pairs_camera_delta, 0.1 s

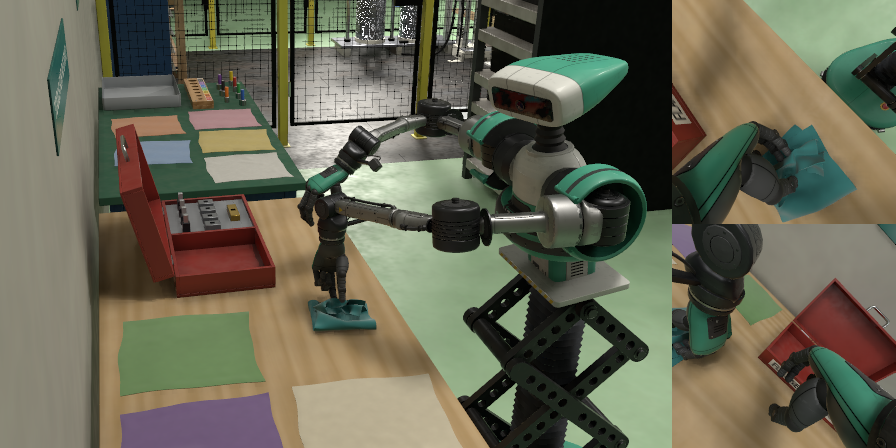R -39 -13 1986, -11 91 39, -90 8 -43, 40, tips 15 19 124, 24 74 126, 6 74 125, -10 40 66, -22 39 59. L 11 173 1847, 11 96 -26, 16 -27 -95, 29, tips 15 -25 124, 23 -69 125, 6 -69 126, -10 -40 65, -21 -39 59. Base. Camera 951, 2 -91 -41

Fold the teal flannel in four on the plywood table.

R: position x=+0 y=+0 z=+0 grip=+1 thumb thumb_x=+0 thumb_y=+0 thumb_z=+0 index index_x=+0 index_y=+0 index_z=+0 middle middle_x=+0 middle_y=+0 middle_z=+0 ring ring_x=+0 ring_y=+0 ring_z=+0 little little_x=+0 little_y=+0 little_z=-1 | L: position x=+0 y=+0 z=+0 grip=-3 thumb thumb_x=+0 thumb_y=-1 thumb_z=+0 index index_x=+0 index_y=+1 index_z=+1 middle middle_x=+0 middle_y=+1 middle_z=+0 ring ring_x=+0 ring_y=+0 ring_z=+0 little little_x=+0 little_y=+0 little_z=+0 | base forward=+0 left=+0 turn_left=+0.0
